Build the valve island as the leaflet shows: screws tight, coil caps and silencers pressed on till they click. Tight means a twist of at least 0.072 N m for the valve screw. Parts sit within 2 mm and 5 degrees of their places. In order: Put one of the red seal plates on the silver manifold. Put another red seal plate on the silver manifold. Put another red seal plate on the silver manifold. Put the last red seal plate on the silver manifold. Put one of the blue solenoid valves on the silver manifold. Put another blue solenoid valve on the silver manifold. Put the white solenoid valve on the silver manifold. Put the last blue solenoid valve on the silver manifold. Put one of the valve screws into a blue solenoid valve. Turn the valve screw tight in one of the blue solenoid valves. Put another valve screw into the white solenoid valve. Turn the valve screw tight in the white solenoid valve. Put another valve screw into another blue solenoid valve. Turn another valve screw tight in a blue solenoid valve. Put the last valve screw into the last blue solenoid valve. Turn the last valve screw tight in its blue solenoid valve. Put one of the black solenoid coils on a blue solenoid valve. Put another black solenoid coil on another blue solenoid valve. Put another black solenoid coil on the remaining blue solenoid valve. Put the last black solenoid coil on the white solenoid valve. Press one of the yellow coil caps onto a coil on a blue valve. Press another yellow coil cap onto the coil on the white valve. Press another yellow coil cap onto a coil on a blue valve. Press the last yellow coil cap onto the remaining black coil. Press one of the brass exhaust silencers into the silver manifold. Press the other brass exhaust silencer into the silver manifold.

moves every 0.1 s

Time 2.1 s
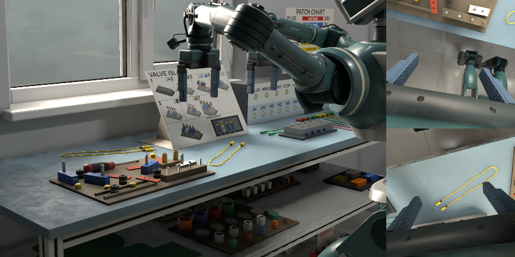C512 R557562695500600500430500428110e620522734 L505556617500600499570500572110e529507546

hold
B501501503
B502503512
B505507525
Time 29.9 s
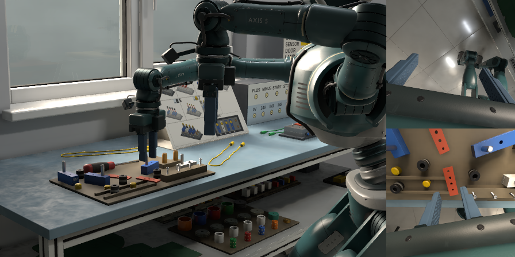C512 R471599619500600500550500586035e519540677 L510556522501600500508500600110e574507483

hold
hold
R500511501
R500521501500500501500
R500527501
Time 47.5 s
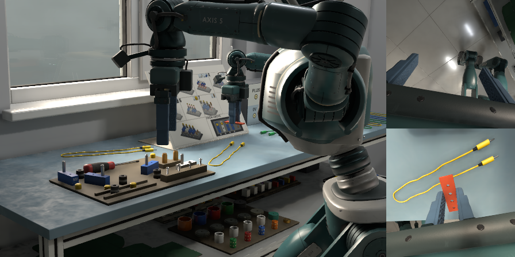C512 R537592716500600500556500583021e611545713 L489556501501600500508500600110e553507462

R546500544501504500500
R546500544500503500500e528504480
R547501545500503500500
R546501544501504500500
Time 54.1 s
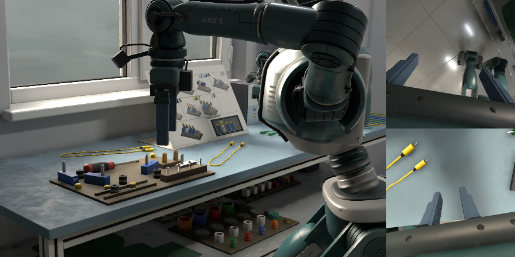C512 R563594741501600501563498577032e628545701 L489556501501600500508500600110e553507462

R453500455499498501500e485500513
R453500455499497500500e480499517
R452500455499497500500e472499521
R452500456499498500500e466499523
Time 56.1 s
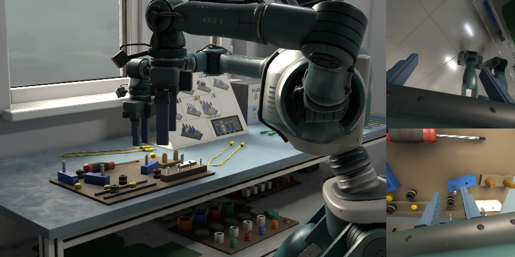C512 R462594640501600500548499588035e517538696 L489556501501600500508500600110e553507462

R453500456
R454502457500498501500
R455504458500497501500
R462508465500497502500
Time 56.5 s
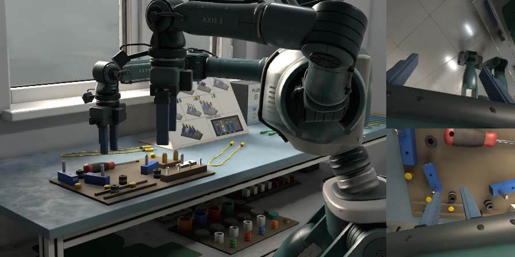C512 R444596622501600500545500589035e502539670 L489556501501600500508500600110e553507462

R473512476
R484511488500499501500
R493505497
hold
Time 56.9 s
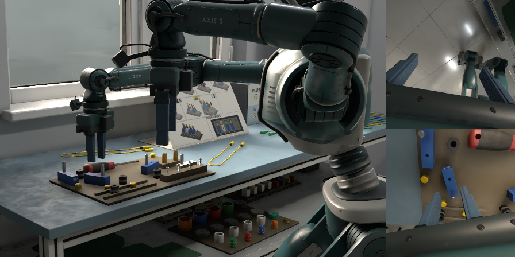C512 R437600615500600500544500590035e498541658 L489556501501600500508500600110e553507462

hold
R499501501
R499510501
R500520501
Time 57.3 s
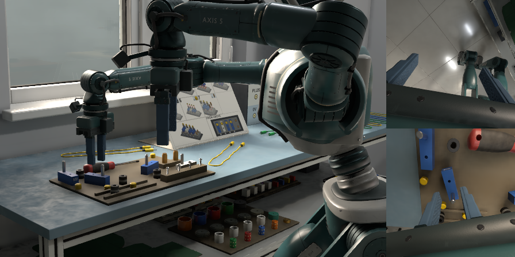C512 R437603615500600500544500590035e499542658 L489556501501600500508500600110e553507462

R500526501
R500527500
R500522500501500501500
R500514500
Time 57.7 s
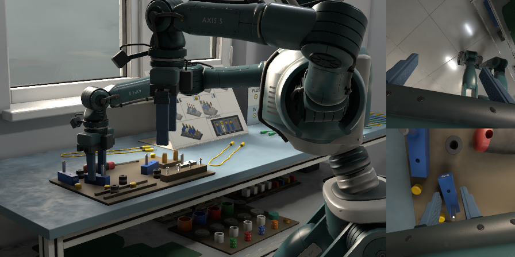C512 R437612615500600500543500590035e499548657 L489556501501600500508500600110e553507462

R500506500
hold
hold
R500500500500500500465
hold
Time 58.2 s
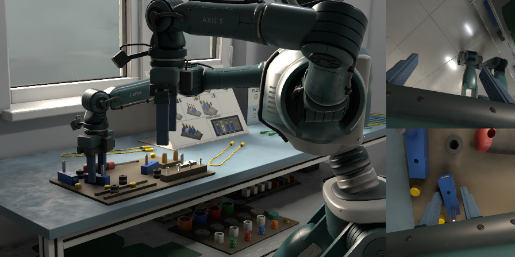C512 R437614615499600500544500590035e499548657 L489556501501600500508500600110e553507462

hold
hold
hold
hold
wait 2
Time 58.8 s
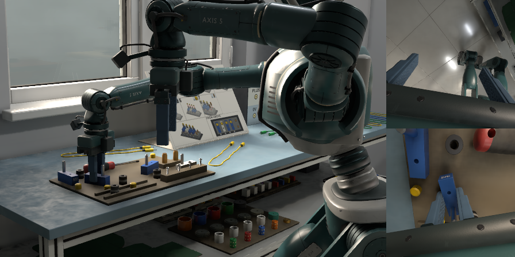C512 R437614615499600500543500590021e499548657 L489556501501600500508500600110e553507462

R500485500
R501469502499501500500
R509458508499508500500
R519457517500516499500
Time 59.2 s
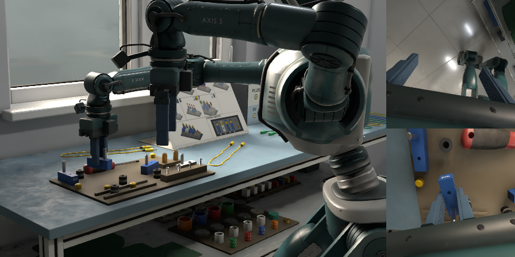C512 R439600618499600500551501586021e499543661 L489557501501600500508500600110e553507462

R531469530500522499500
R541485540500526499500
R546495545499527499500
R547498546499527499500
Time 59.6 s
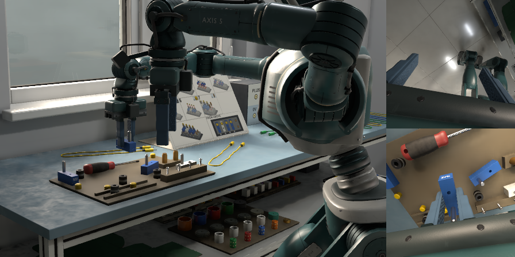C512 R457594636499600500580501560021e509538685 L489556501501600500508500600110e553507462

R547500545500527499500
R548501545500527499500e545496546
R548501546500527499500e548497541
R547500546500527499500
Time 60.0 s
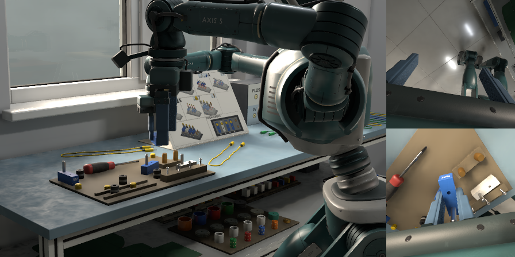C512 R477593656499600500597501523021e529537707 L489556501501600500508500600110e553507462

R547501546500528499500
R548501545499528499500
R548501545499527499500
R547501545500527498500
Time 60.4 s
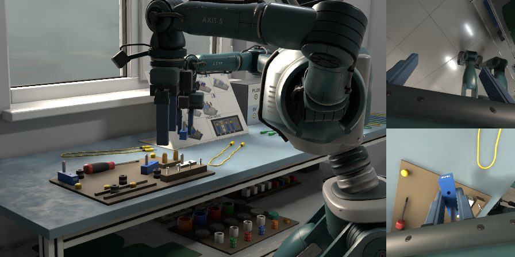C512 R498593676499600500598501481021e556539720 L489556501501600500508500600110e553507462

R548501546500527498500
R547501545500527499500
R547500546500527499500
R547500545500527499500e565507489
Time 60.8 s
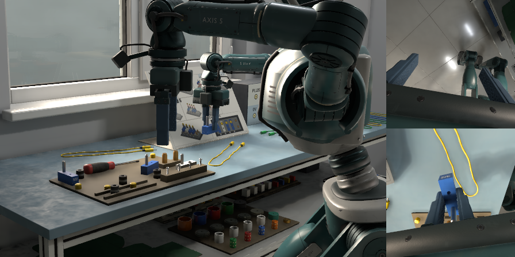C512 R516593694500600500585500448021e586542721 L489556501501600500508500600110e553507462

R547501545500527499500e560510484
R547501545500527499500
R547500546500527500500
R547500545501527500500
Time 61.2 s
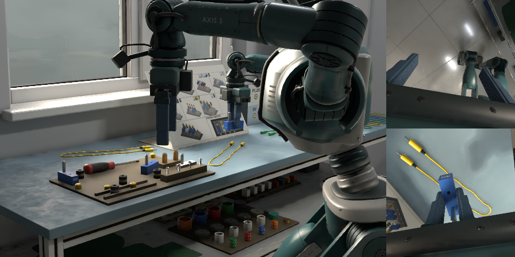C512 R536594715500600499556500417021e611545713 L489556501501600500508500600110e553507462

R547500545501527499500e535503478
R547501545500526499500e527506480
R547500545500526499500e521505483
R545500544501526499500
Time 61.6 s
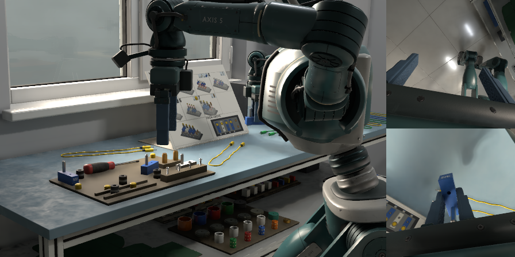C512 R559594738500600500514500401021e625547704 L489557501501600500508500600110e553507462

R546500545501527499500
R547500545501527500500e508498493
R546500545501527500500e503501497
R545500545501527499500e496500504
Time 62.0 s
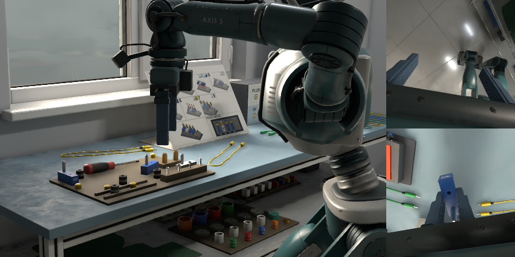C512 R580593758500600500472500404021e628547700 L489556501501600500508500600110e553507462

R545502546500527499500
R544504544501525499500
R539507539501523499500
R532511532501520499500
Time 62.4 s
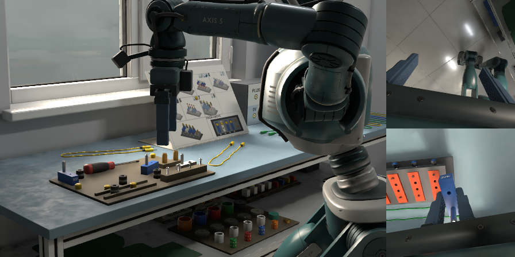C512 R597595774501600499441500419021e624545705 L489556501501600500508500600110e553507462

R519512521501513499500
R508510510501507499500
R501506504501503499500
R499502502501501500500
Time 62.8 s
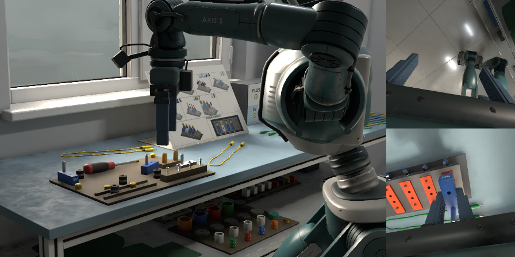C512 R602600780501600500430501428021e620546707 L489556501501600500508500600110e553507462

hold
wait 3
R500500499
R500502499
R501504500
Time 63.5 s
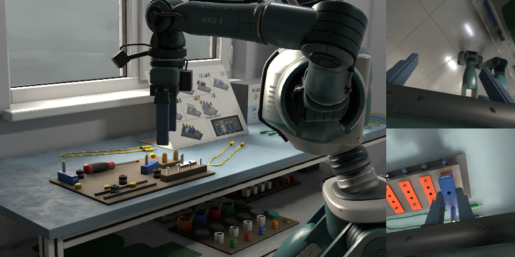C512 R602600780501600500431501428021e621546707 L489556501501600500508500600110e553507462

R500505500e499506501
R500504500
R500504500
R500504500
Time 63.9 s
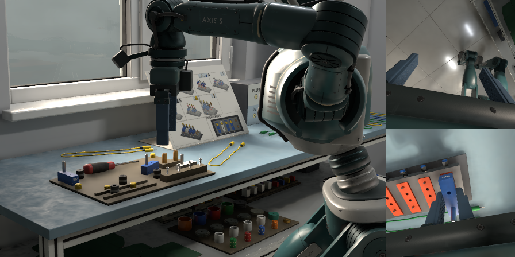C512 R602602780501600500431501428021e620548707 L489556501501600500508500600110e553507462

R500504500
R500504500
hold
R500500500
hold
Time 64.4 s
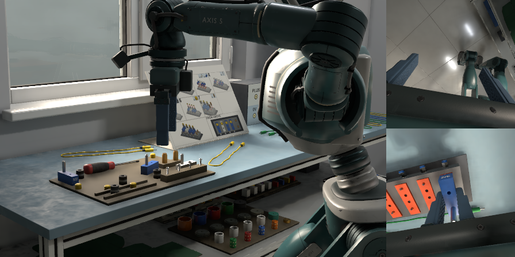C512 R602603780501600500431501428021e620548707 L489556501501600500508500600110e553507462

hold
hold
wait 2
R500500500500500500511
hold
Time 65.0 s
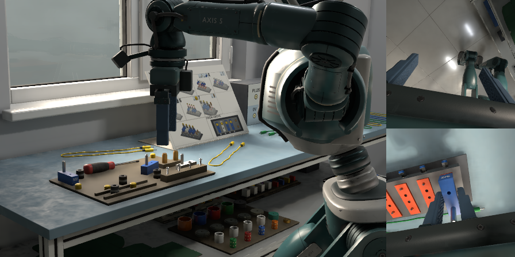C512 R602603780501600500431501428025e620548707 L489556501501600500508500600110e553507462

hold
hold
R500495500
R500481500
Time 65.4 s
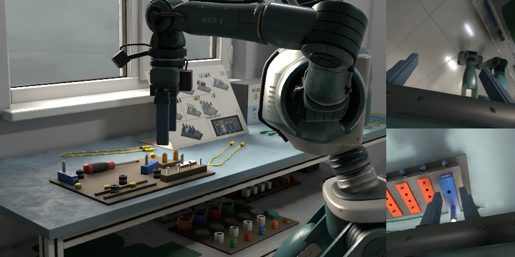C512 R602601780501600500431501428032e620548707 L489556501501600500508500600110e553507462

R497467498499498500500
R491457493499491500500
R481458484500485500500e508487495
R467471472500480500500e511493490
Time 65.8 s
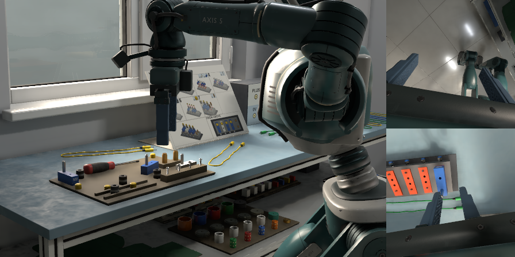C512 R596584775501600500443501418032e622541706 L489556501501600500508500600110e553507462

R456486464500476501500e513491489
R452494461499475501500e508493493
R451498460499476500500e504499496
R450500459499475500500e499493500
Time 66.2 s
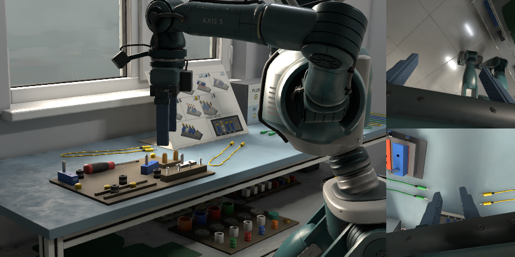C512 R575582757502600501477501403032e626539703 L489557501501600500508500600110e553507462

R450500459499475501500e496490503
R450500458499475501500
R450501459499475501500
R450501459499475501500
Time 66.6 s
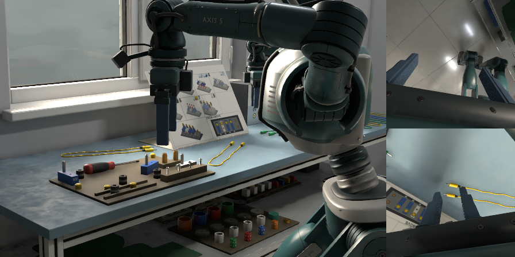C512 R554582739501600500515500401032e622536706 L489557501501600500508500600110e553507462

R450500459499476501500e477505517
R450500459500476501500e469507520
R451500460500476500500
R451500459499475500500
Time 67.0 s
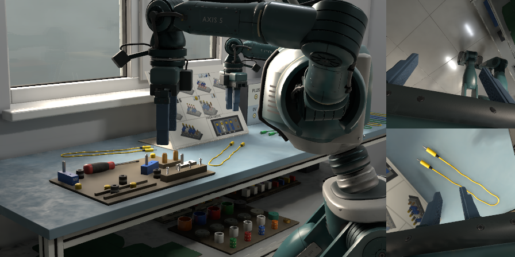C512 R532582720501600501551500414032e609537714 L489556501501600500508500600110e553507462

R451500459499475501500
R451500460500476501500
R452499460500476501500
R451499459500475500500
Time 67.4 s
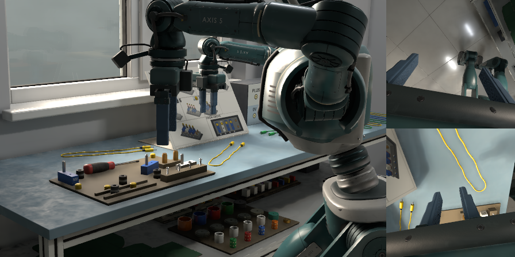C512 R511582702500600500579500439032e586539721 L489556501501600500508500600110e553507462

R451500460500476500500
R452501460499476501500
R452500459499475501500
R452500460500476501500
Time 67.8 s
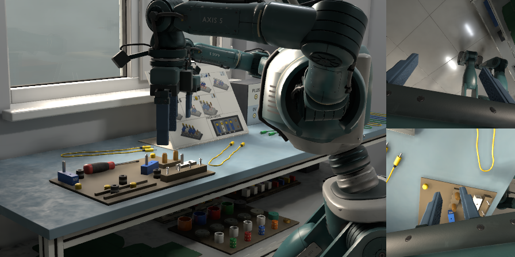C512 R492582686500600500595500468032e558542720 L489556501501600500508500600110e553507462

R451500460500476501500e441502481
R451500460500476501500e444499476
R451499460500476501500
R452499460501476501500
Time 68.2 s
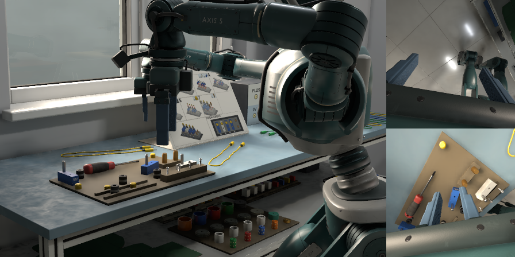C512 R471582667500600500600500505032e532543709 L489556501501600500508500600110e553507462

R452500460500475501500
R452500461500476501500
R451501461500476501500
R451503461500476501500
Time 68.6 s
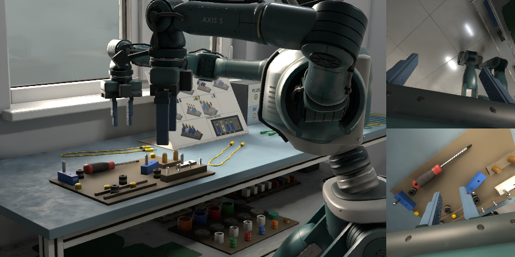C512 R447582647501600500589500546032e512542689 L489556501501600500508500600110e553507462

R454509463500476501500
R460521469501477502500
R470530477500480502500
R485532490500489502500
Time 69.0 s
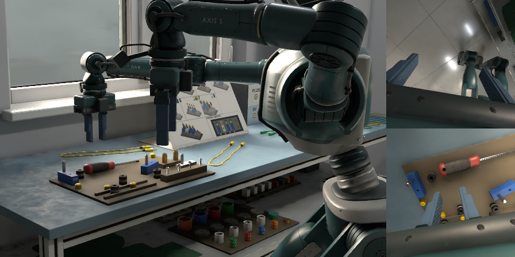C512 R432592633500600500570500572032e500542666 L489557501501600500508500600110e553507462

R495527500
R499514503
hold
R500500501
hold
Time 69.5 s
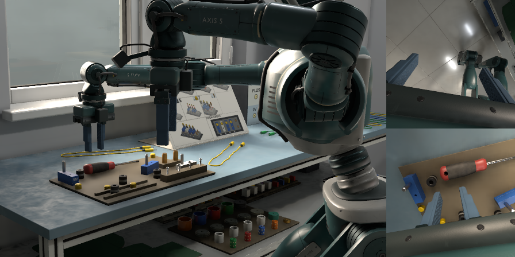C512 R432597634499600500569501572032e500546666 L489556501501600500508500600110e553507462

B501501500
B506507500
B512515500
B518523500
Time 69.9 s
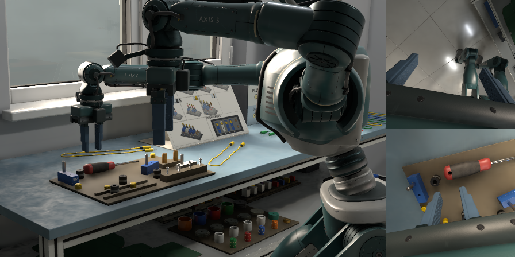C512 R429597631499600500569501572032e498546663 L487556498501600500508500600110e550507459

B522527500
B523527500
B520524500
B515518500
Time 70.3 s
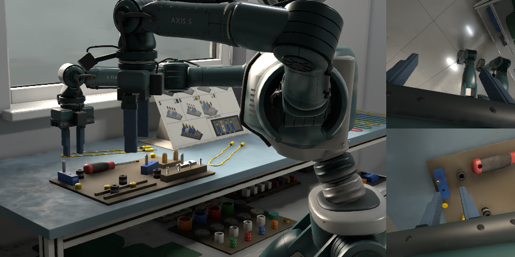C512 R418598620499600500569501572032e487546652 L476557487501600500508500600110e539507448

B508510500
hold
hold
hold
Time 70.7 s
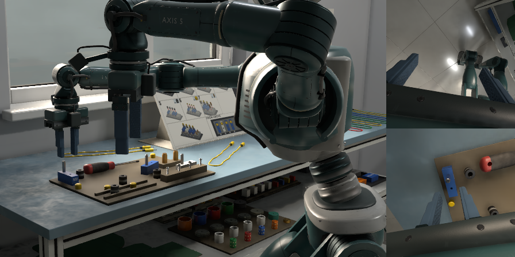C512 R416597618499600500569501572032e485546650 L474556485501600500508500600110e537507446

hold
hold
hold
R499511499
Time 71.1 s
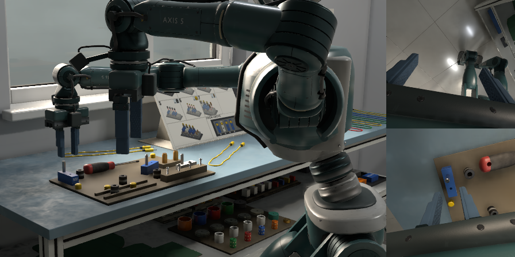C512 R416598618499600500569501572032e485546650 L474556485501600500508500600110e537507446

R499523499
R499530499500500499500
R499530500
R500524500
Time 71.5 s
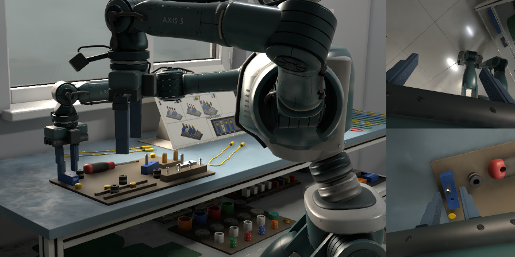C512 R416611618500600500569500572032e485551647 L474556485501600500508500600110e537507446

R500517500
R500508500
hold
R500500500
R500500500501500500468
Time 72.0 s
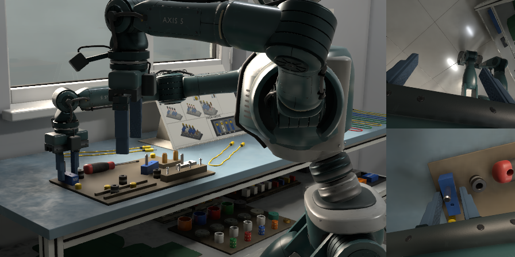C512 R416614617500600500569500572032e485553647 L474556485501600500508500600110e537507446

hold
hold
hold
hold
hold
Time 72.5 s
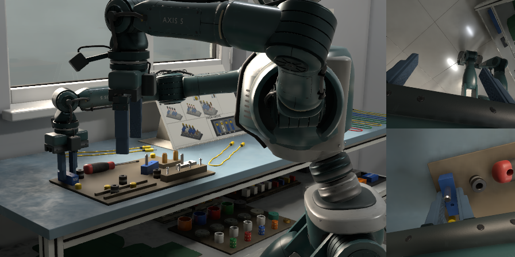C512 R416614618500600501569500572021e485553647 L474556485501600500508500600110e537507446

R500485500
R500467500
R500451500
R502443501499500500500
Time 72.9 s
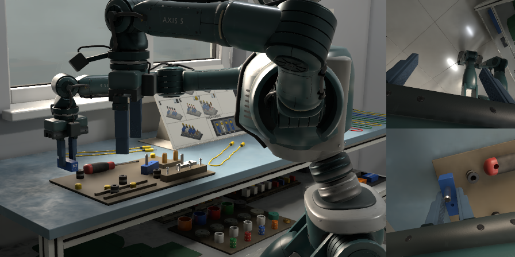C512 R416604618500600501569500572021e485547648 L474556485501600500508500600110e537507446

R511444508
R521453517
R534470528
R545486537
